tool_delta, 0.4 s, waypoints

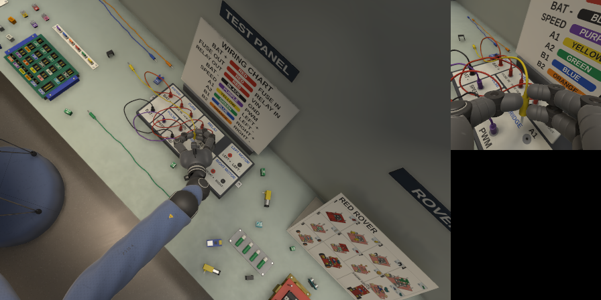R 60 1139 416, -3 48 88, 99 -9 8, 4, tips 0 -15 158, 15 10 160, -15 12 160. Base. Camera 1277, 14 94 30, 99 -15 0

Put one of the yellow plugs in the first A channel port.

R453516530498506504496t500504498i500497498m500496498 B500500499
